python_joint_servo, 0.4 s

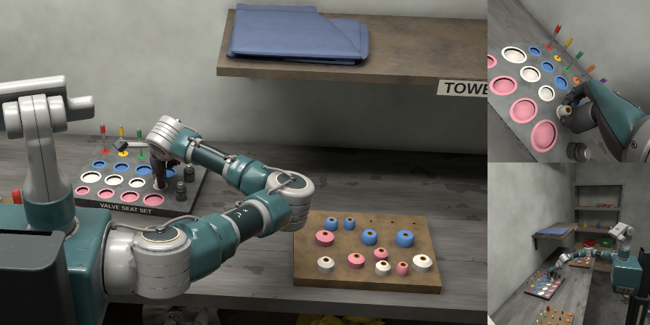R joints 76 41 -78 102 51 -69 52, 610 -72 45, 3 1 -100, 98 21 3, 18, tips 15 29 124, 24 63 125, 6 62 125, -10 43 56, -22 42 51. Torso joints 593. Base. Camera -797 -336 1058, 83 3 -56, 5 -100 2
arm.servo_j([1.334, 0.716, -1.365, 1.777, 0.890, -1.199, 0.903])
arm.gripper.move(0.018)
arm.move_thumb(0.015, 0.029, 0.124)
arm.move_index(0.024, 0.063, 0.125)
arm.move_middle(0.006, 0.062, 0.125)
arm.move_ring(-0.010, 0.043, 0.056)
arm.move_little(-0.022, 0.042, 0.051)
torso.move(0.593)
base.move(0.000, 0.000, 0.000)

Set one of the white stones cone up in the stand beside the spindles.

arm.servo_j([1.329, 0.716, -1.367, 1.776, 0.885, -1.194, 0.904])
arm.gripper.move(0.004)
arm.move_thumb(0.016, 0.041, 0.121)
arm.move_index(0.023, 0.055, 0.123)
arm.move_middle(0.006, 0.057, 0.123)
arm.move_little(-0.021, 0.041, 0.051)
